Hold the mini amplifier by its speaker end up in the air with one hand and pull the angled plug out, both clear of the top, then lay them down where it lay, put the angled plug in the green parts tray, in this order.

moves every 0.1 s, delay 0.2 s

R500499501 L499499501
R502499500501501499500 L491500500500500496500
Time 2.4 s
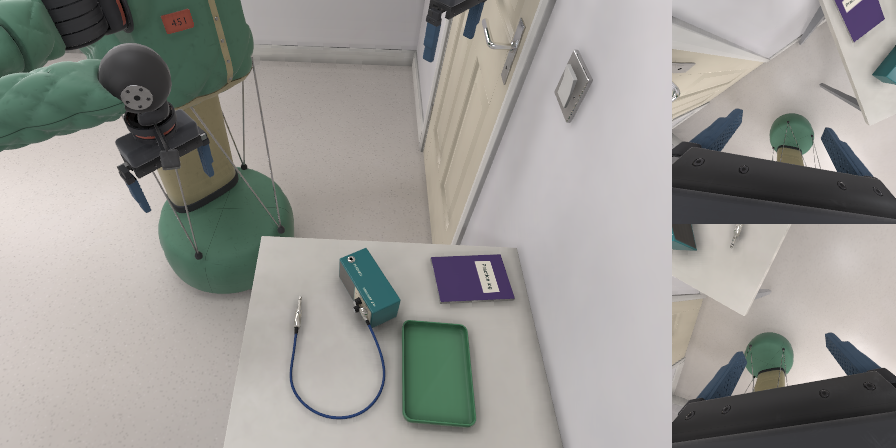C553 R435649380500600500425500434110e312611357 L556625449500600500425500434110e584590571

R504500498502501498500 L478502497499501489500
R508501495504503496500 L468506490498501485500
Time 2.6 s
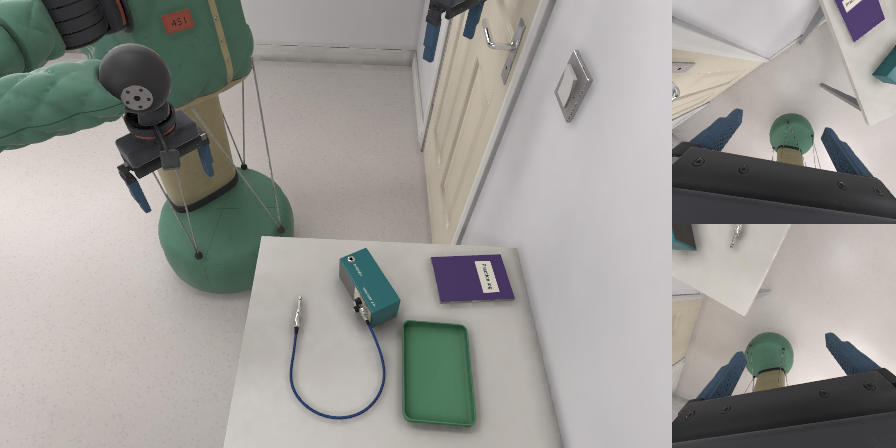C553 R435649379500600500425500434110e312611357 L556625449501600500425501434110e584590571

R515502491507505494460 L462510483497502484500
R521504486509507492460 L461515476497503485500e496486455
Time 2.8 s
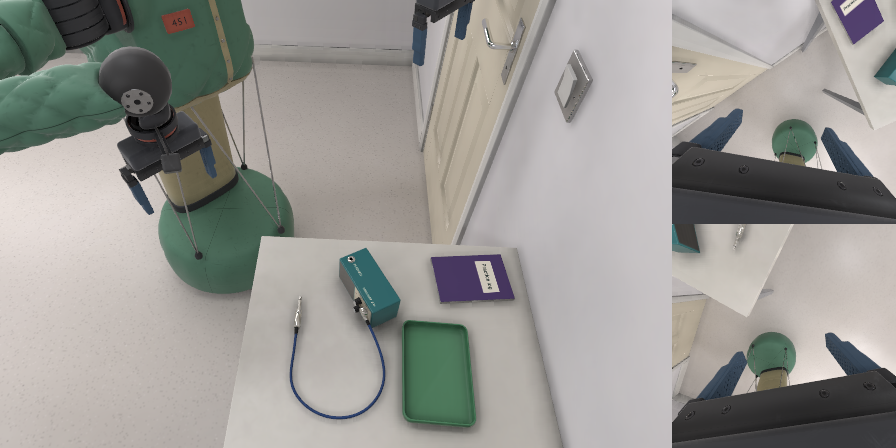C553 R436649379502600502424503435110e312612357 L550626448510599499425507434110e584588569

R525505484510508491460 L464519471497504487500e496490451
R526504485511508490460 L469521469496504491500e495496451
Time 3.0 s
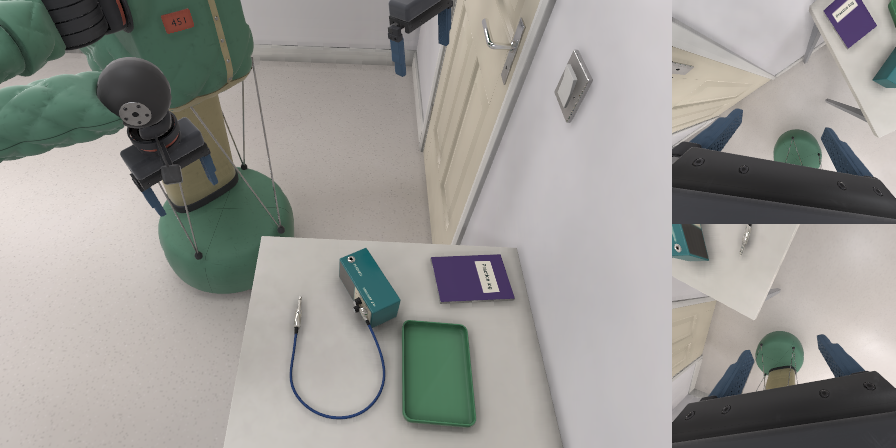C553 R440650376507599508422511439078e312613357 L541629444523597496425515435110e583585562

R526504485511508489500 L476521468496504495500e496502455
R527503485511508489500 L481522469497505497500e496507458
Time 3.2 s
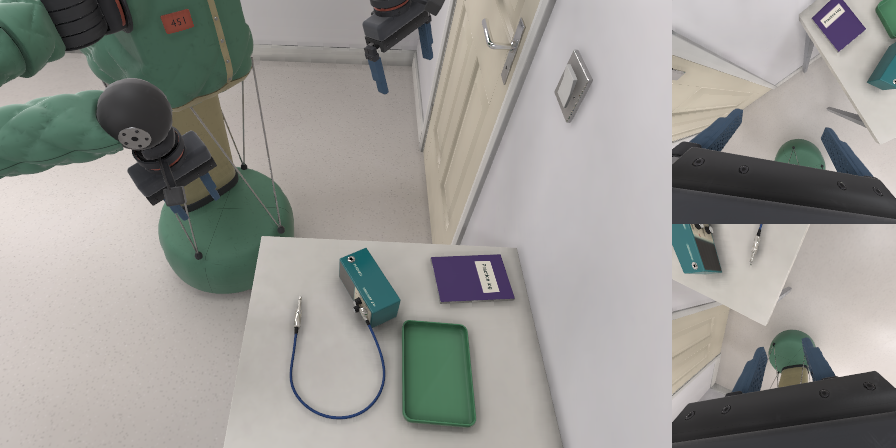C553 R446651372515598516419521445039e313615356 L534634437531595493425520437110e582582552

R527503485511508490500 L483522469497505498500e496510460
R527503485511508490500 L484521469497504500500e496512463
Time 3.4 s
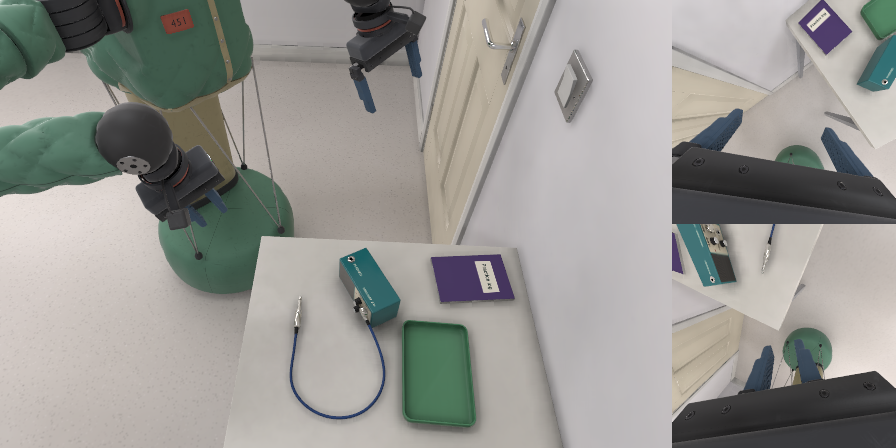C553 R451653368524594523418532452030e313617356 L529639429534594490424521439110e581582542

R527503484512509489500 L485521468496504501500e496514465
R526503484511509489500 L487522468496505501500e495516466
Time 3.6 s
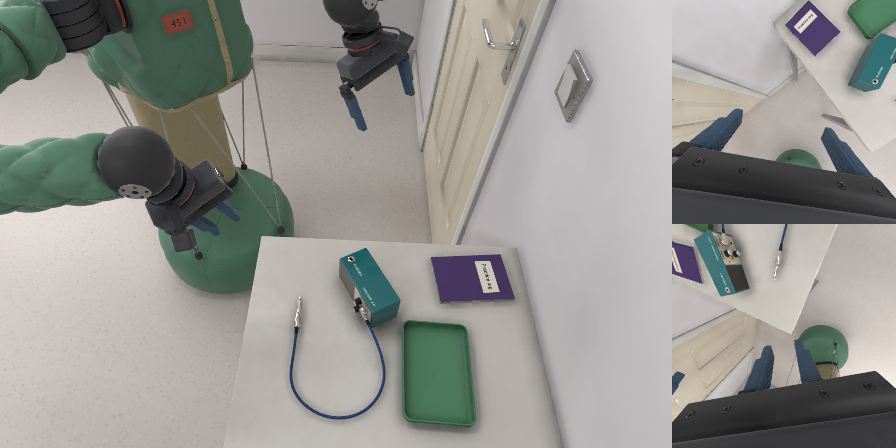C553 R457654364532590529418542460030e314619355 L525644422535593487422521441110e579583534

R526503483511509489500 L488522467497505501500e495516467
R526503483511508490500 L490522467497504502500
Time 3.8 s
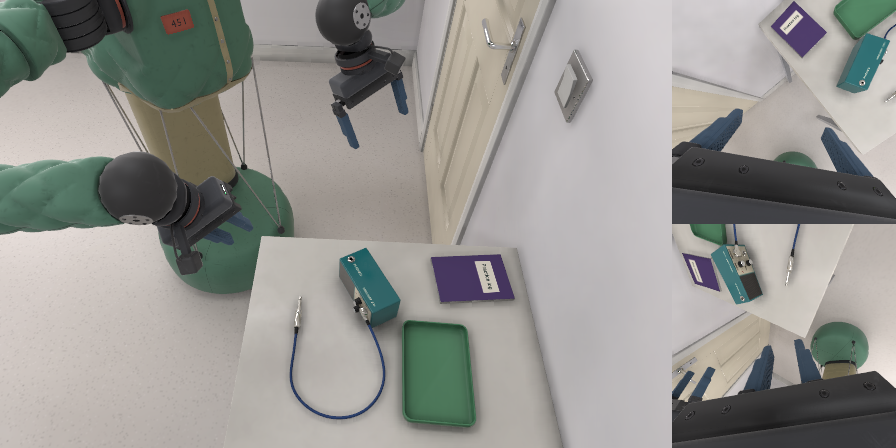C553 R463655360541584534420551470030e315621355 L522649415533593484420519443110e578585527

R527502483511508490500 L491522467496504503500
R527502484511508489500 L492522468496504504500
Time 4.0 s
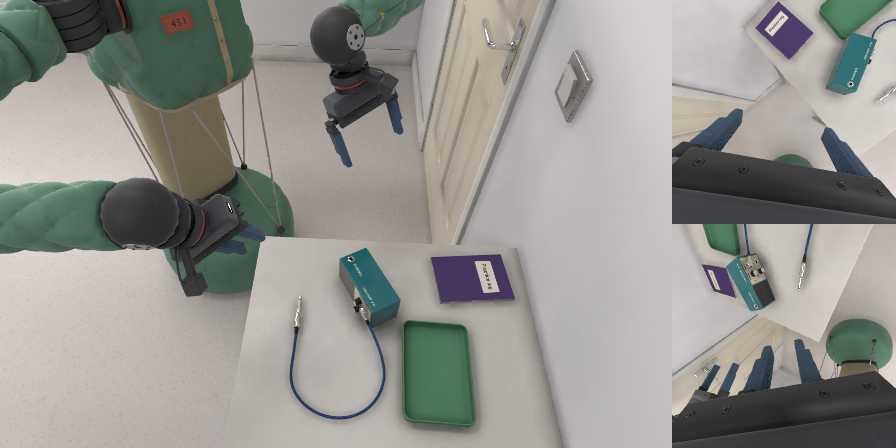C553 R469656356550578538422560480030e316624354 L519654407532593481418517446110e577588520

R526502484511509489500e515514496 L493521468496504504500
R525501483511509490500 L493521468496504504500e494521475
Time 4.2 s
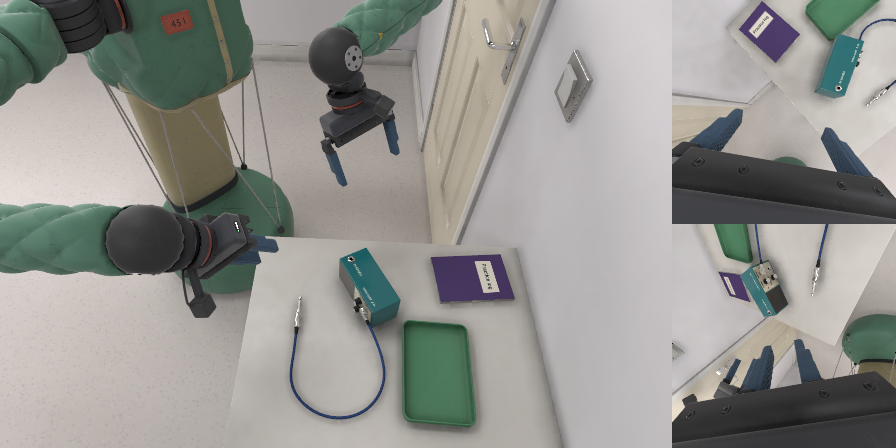C553 R475657352558570541426567490030e319627354 L517659400529593478416514448110e576592515

R526500483511508490500 L493521468496504504500e493521474
R526501483511508490500 L493520469496504504500e493523475
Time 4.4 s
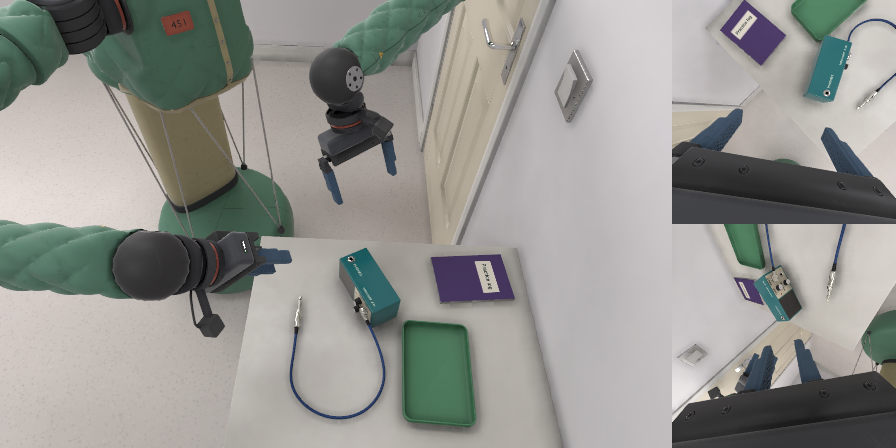C553 R480658348566562543431573500030e320630353 L515665392525593475414510450110e575597510

R525503482511508490500 L493520470496503503500e493523477
R522502484510508491500 L493517474496503502500e493519480
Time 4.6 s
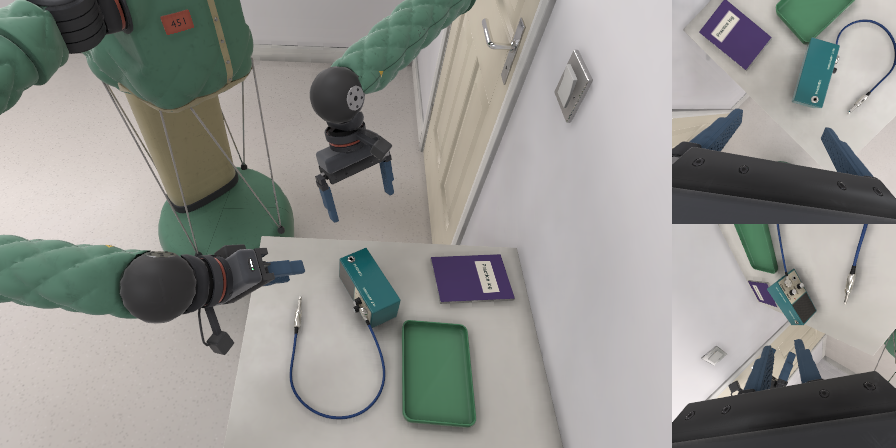C553 R486658344573553544437577511030e323632353 L514669385522594472412506452110e574600505

R518500488508507492500 L494513480497503502500
R513499492505505494500 L496508487
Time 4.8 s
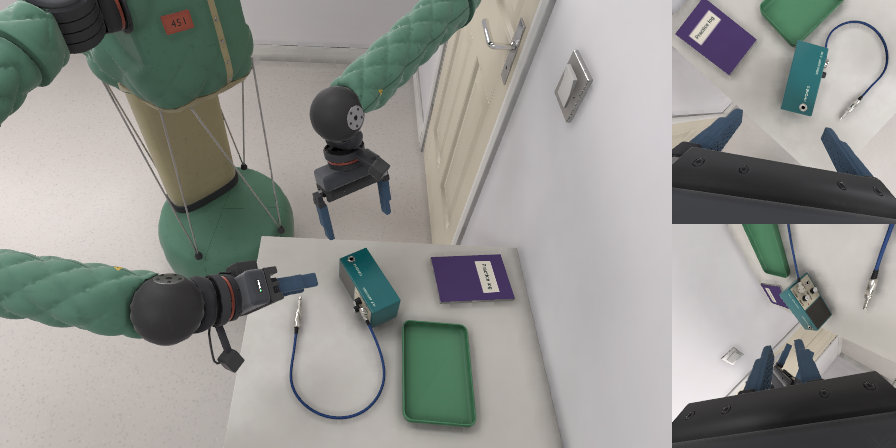C553 R491659339579544544444580521030e326636352 L512674378519593469411503454110e572604500

R508498496503503497500 L497504493
R504498499502501498500 L499502497499500501500
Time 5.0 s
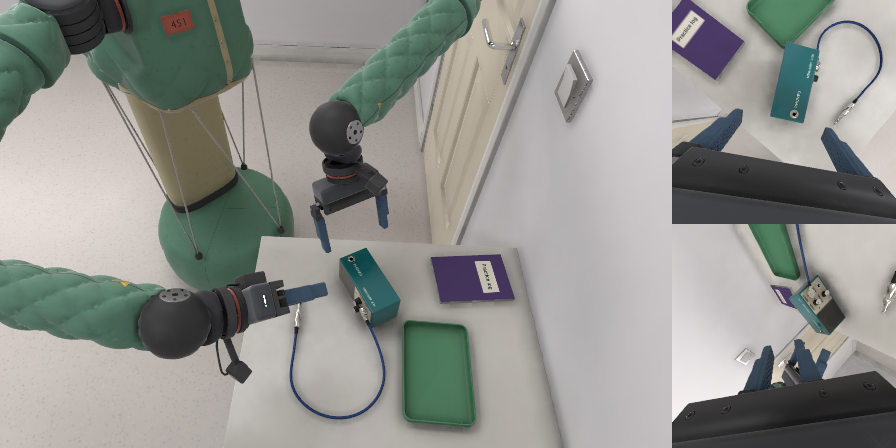C553 R495660336583537542450582528030e328640352 L511677374517593468410501456110e571607497

L500500499
hold
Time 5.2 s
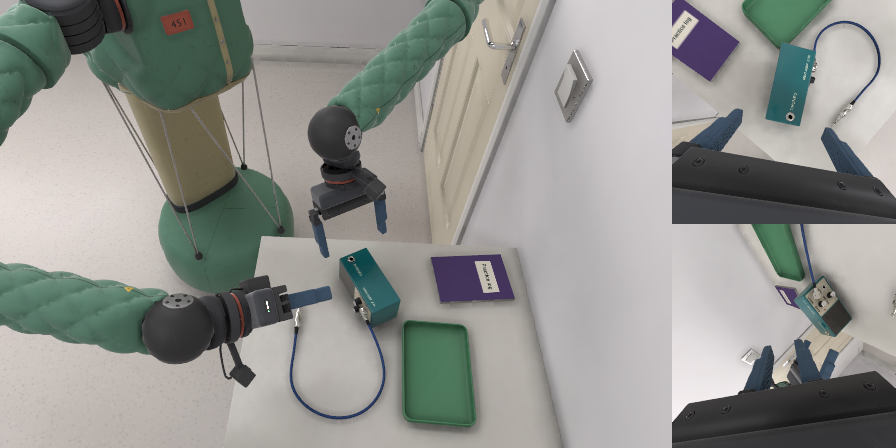C553 R496660335584535541451582530030e329642352 L510678372517593467410501456110e570608495

hold
hold
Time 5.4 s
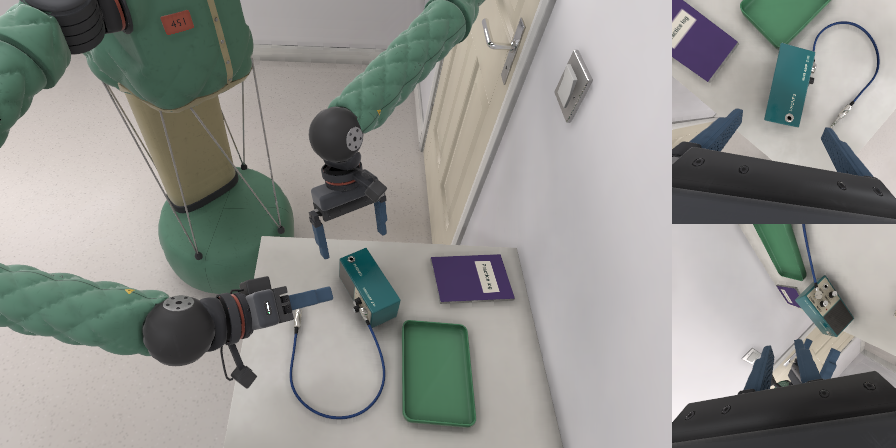C553 R496660335584534541452582531030e329642352 L510678372516593467410500456110e570609495

hold
L500498502
R500497503 L500497503
L500497503
hold
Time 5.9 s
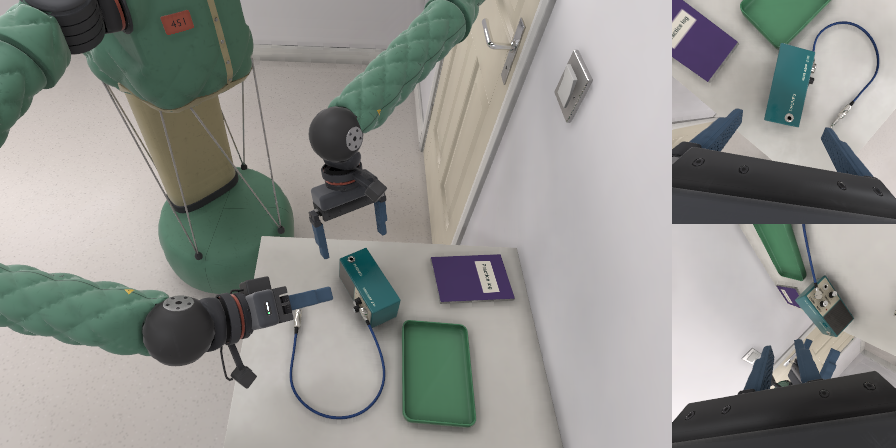C553 R496660335584534541452582531030e329642352 L510678372516593467410500456110e570609495

R500498502
hold
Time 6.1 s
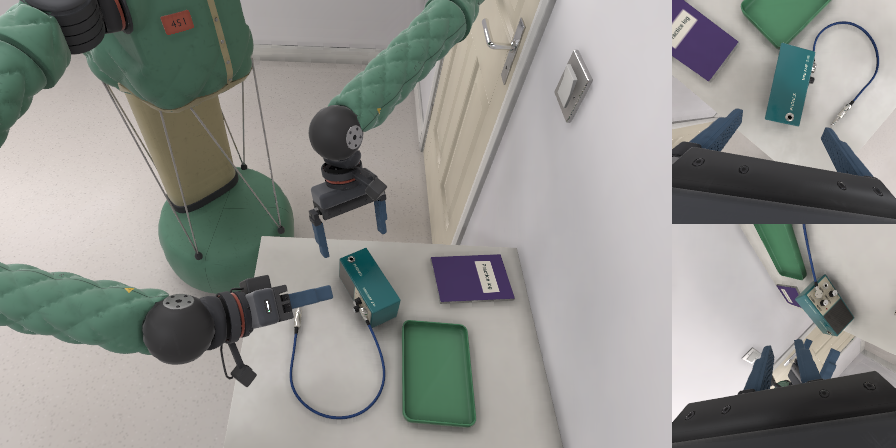C553 R496659335584534541452582531030e329642352 L510678373516593467410500456110e570609496

L500499501500500500482
L501505499
L503513496
L505526491e495518488
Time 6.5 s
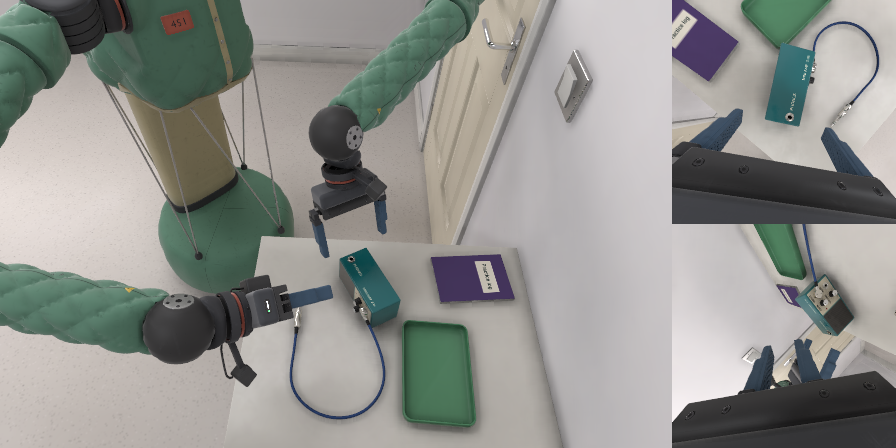C553 R496659336584534541452582531030e329642352 L510678372516593467410500456110e570609496

L507536487e494524486
L507537487499501499500e493526485
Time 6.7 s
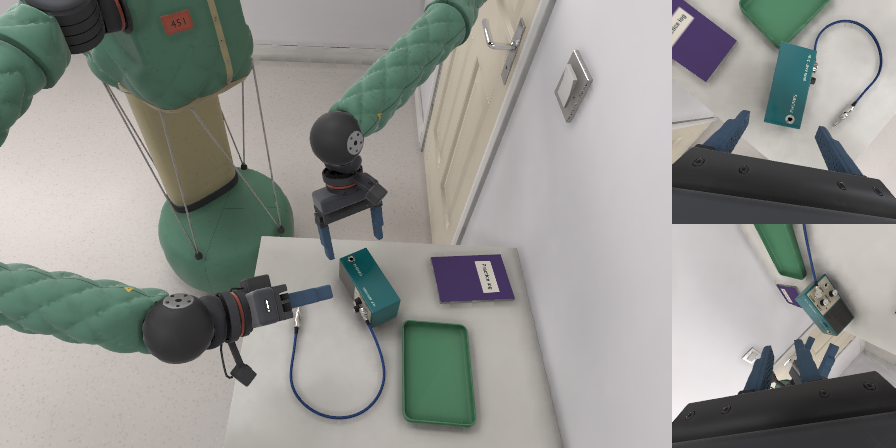C553 R496659336584534541452582530030e329642352 L511681371516593467410500456092e570611495

L506531490e494523488
L504521493499500500500e496518489
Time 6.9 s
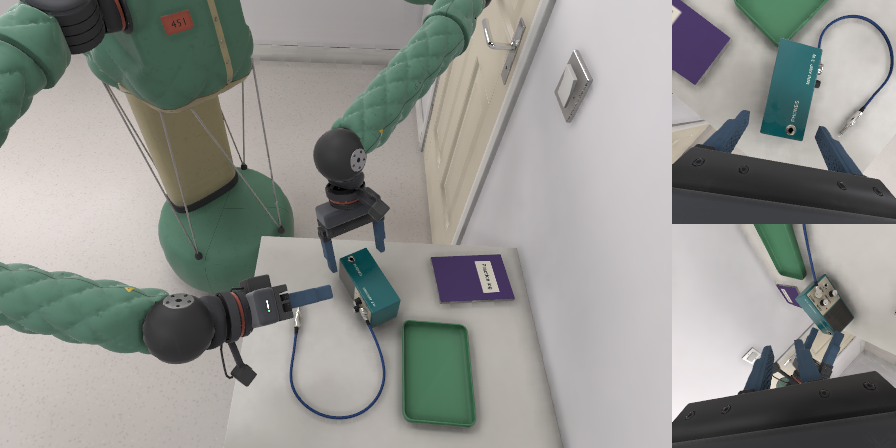C553 R496659336584534541452582531030e329642352 L512689368516593467410500456092e569615492

L502511496
L500504499
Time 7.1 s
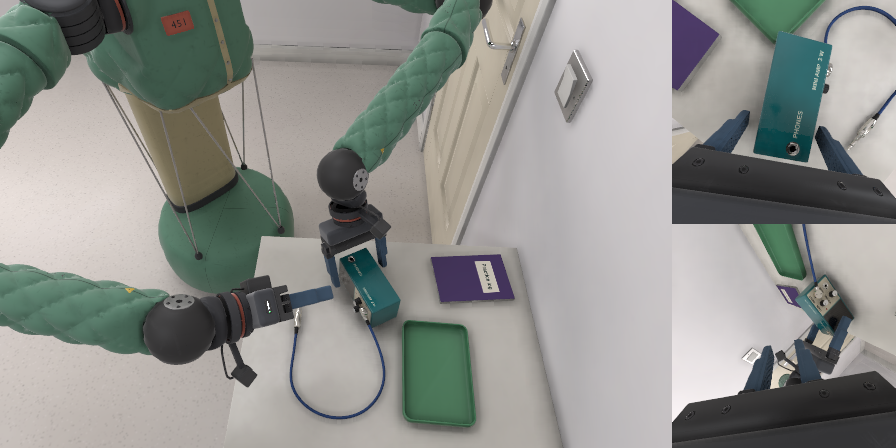C553 R496659335584534542452582531030e329642352 L514697365517593467410501457092e568619491

L500501501
hold
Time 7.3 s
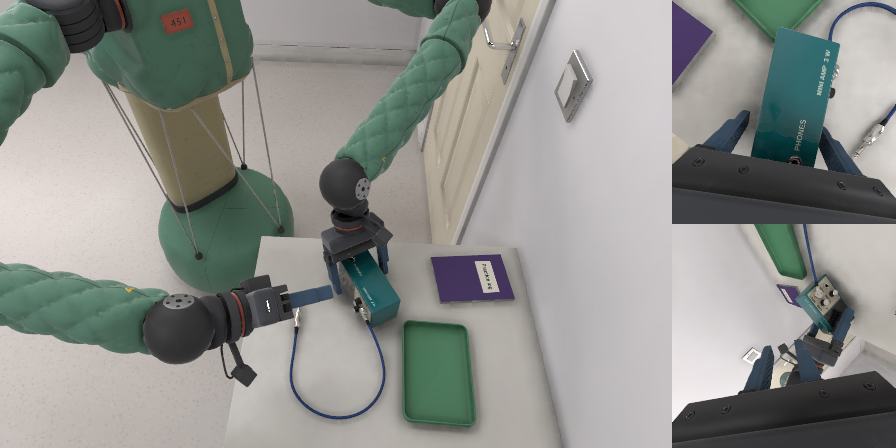C553 R496659336584534541452582530030e329641352 L514700364517593466410500456092e568620490

L500498501500500500460
L500499502500500500460
L500499502500500500460
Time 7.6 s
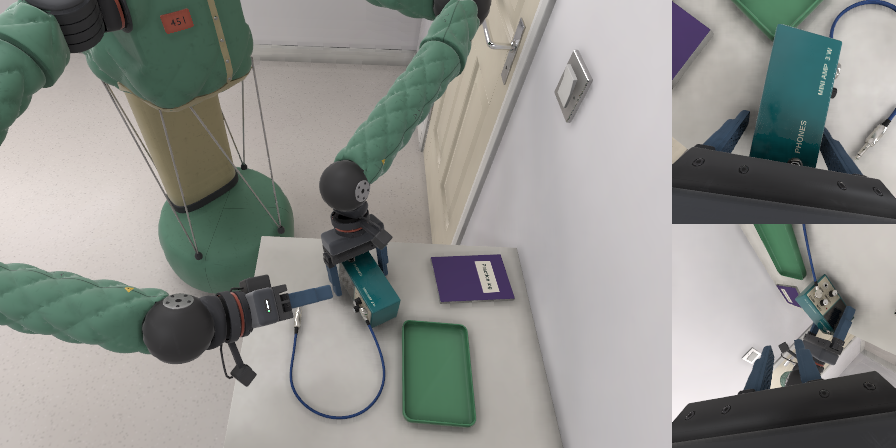C553 R496659336584534541452582531030e329642352 L514700364517593466410500456092e568621490

L500498501500500500460
L500498501500500500460
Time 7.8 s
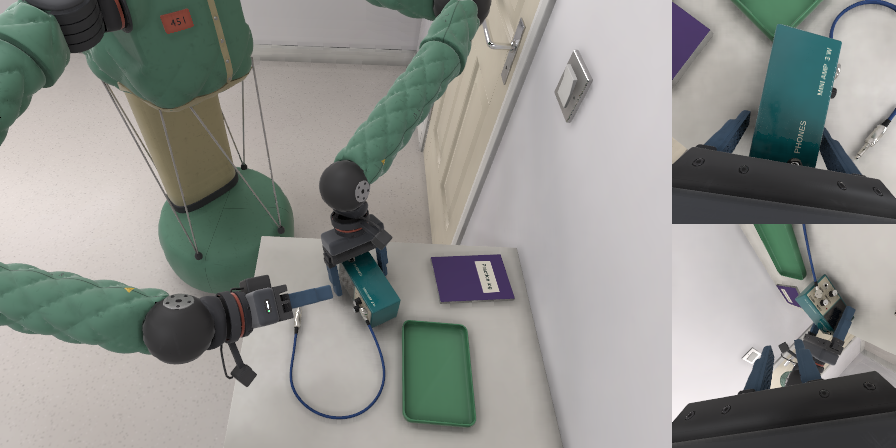C553 R496659336584534541452582531030e329642352 L514700364517593466410500456080e568621490

L500498501500500500490
L500498501499500500490
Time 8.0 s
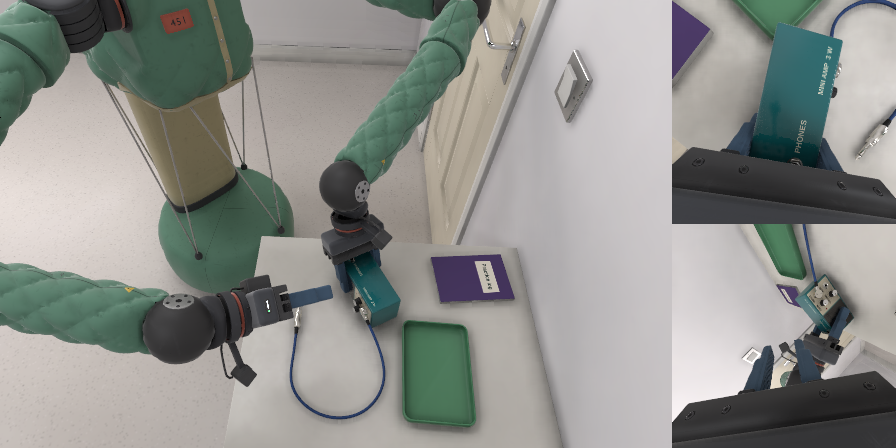C553 R496659336584534541452582530030e329642352 L514701364517593467410500456060e567621490

L500498501500500500490
L500498501500500500500
hold
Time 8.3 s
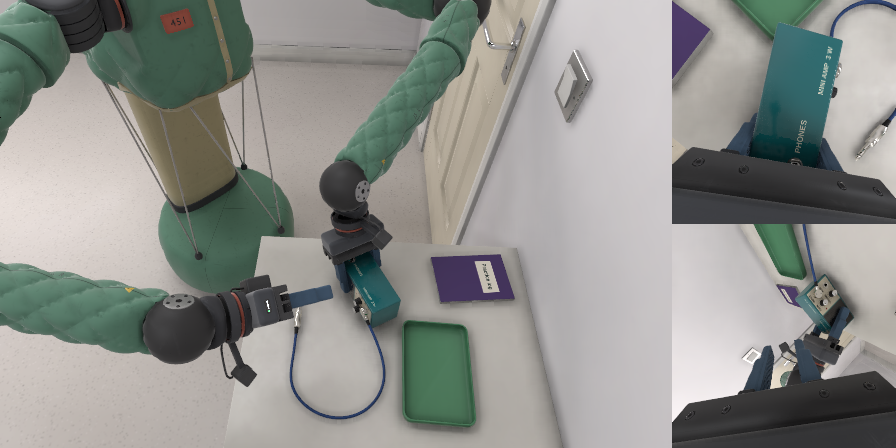C553 R496659336584534542452582531030e329642352 L514701364516593466410500456060e568621490

hold
hold
hold
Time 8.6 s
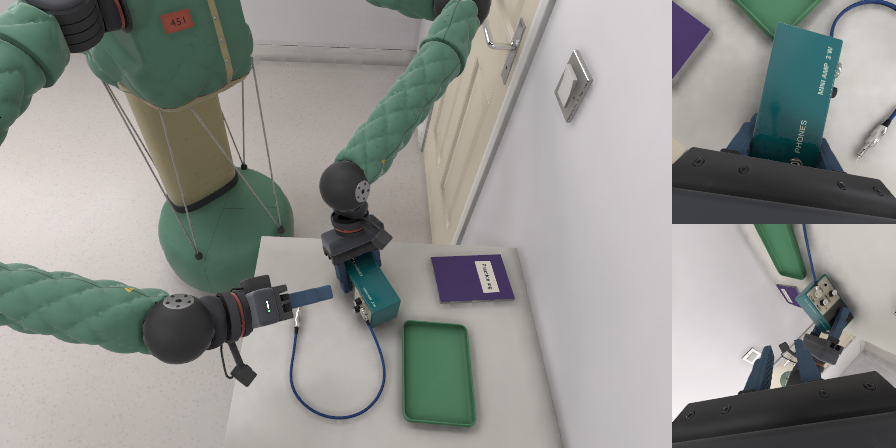C553 R496659336584534541452582531030e329642352 L514701364517593466410500456060e568621490

R502499502 L500493502
R504501503 L499487501499500501500
R507504505 L497475500497500504500
R510506507 L495465499496500507500e502496504
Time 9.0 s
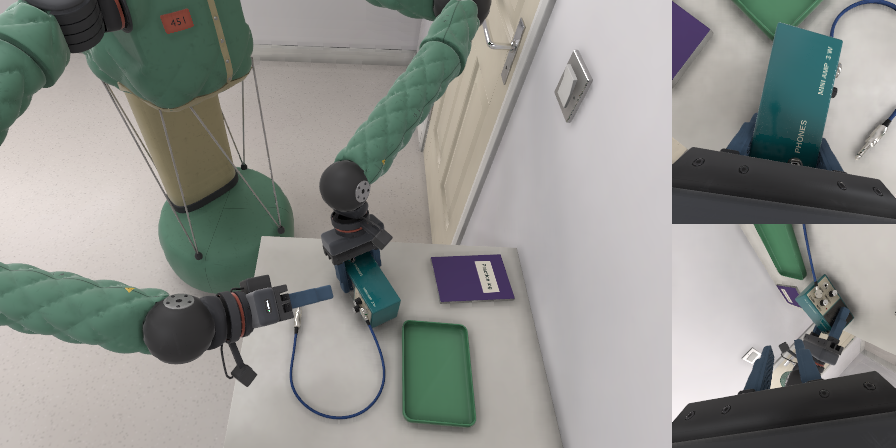C553 R497659336584534541452582531030e329642352 L514700364516593467410500456060e568621490

R513507508 L493463498494500510500e504499507
R514508508 L491465496492500513500e506508510
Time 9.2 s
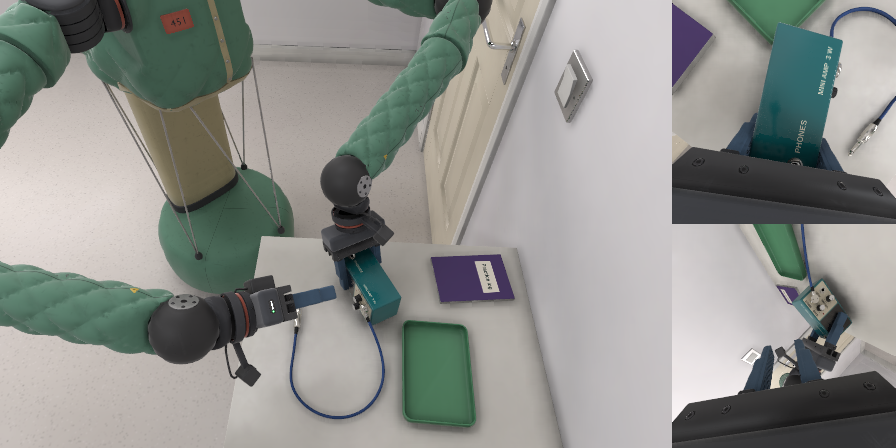C553 R498661336584534542452582531030e331642352 L514696364514593465410497456060e568620491

R513505508 L491472496492500514500e506511510
R510508507500501501500 L492482498493500513500
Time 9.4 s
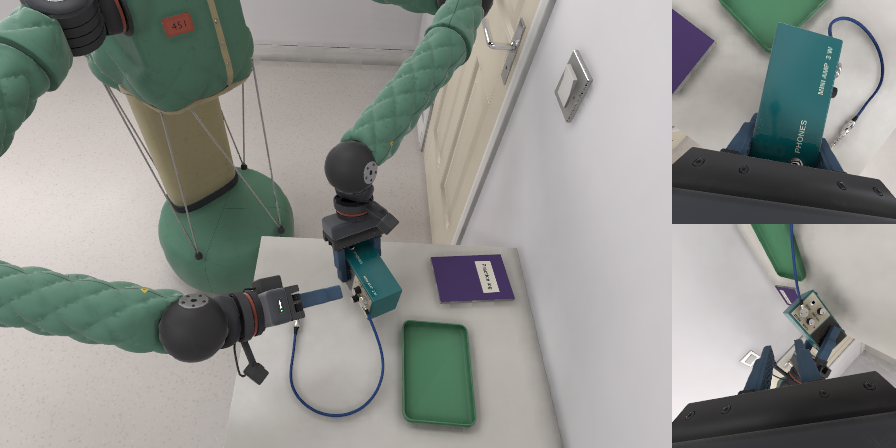C553 R501663338584534542452582531030e333645351 L512688363507592462411489457060e570619494

R507503504 L494487498494500510500
R504501503 L496491499496500506500
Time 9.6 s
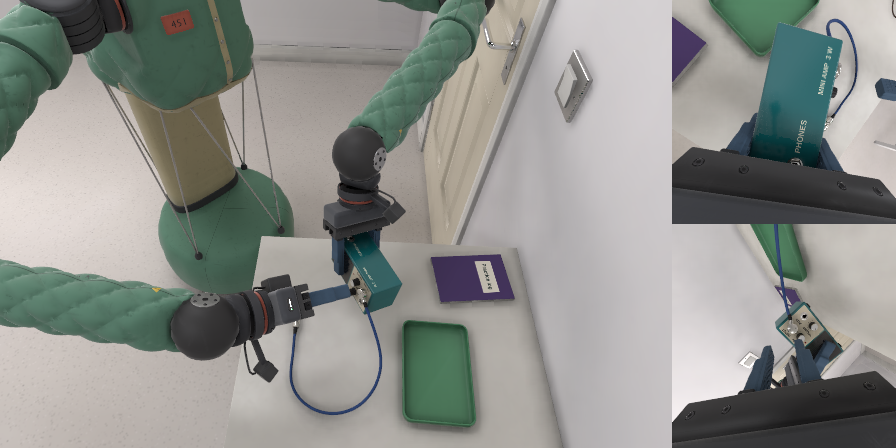C553 R504665339584534542452582530030e335645351 L510682362497590457412477458060e572620497

hold
L499497501
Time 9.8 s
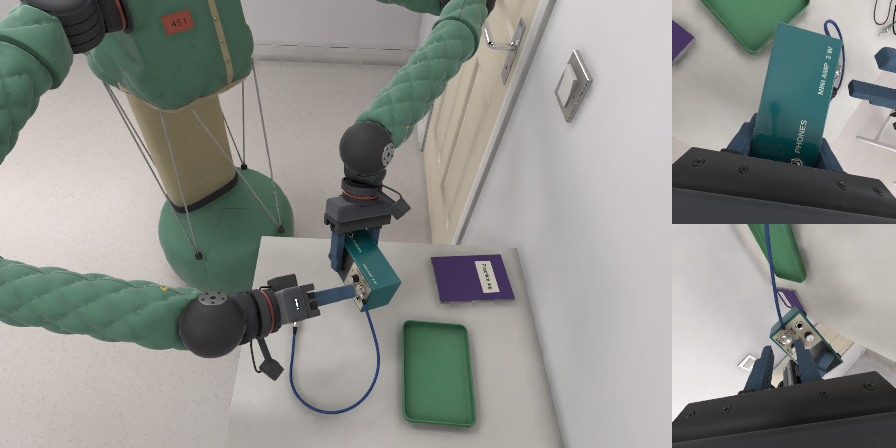C553 R506666340584534541452582531030e336645351 L509680361490588454415469459060e573622499

L499497501499500500500
hold
